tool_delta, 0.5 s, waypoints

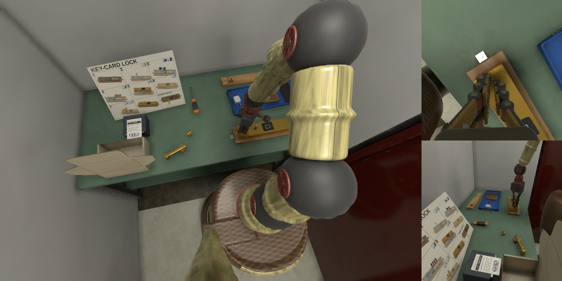R 171 859 423, -1 100 0, 32 0 95, 7. Base. Camera 939, 0 92 39, 100 0 0

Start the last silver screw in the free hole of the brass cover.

R500499506500500500493 B500500500
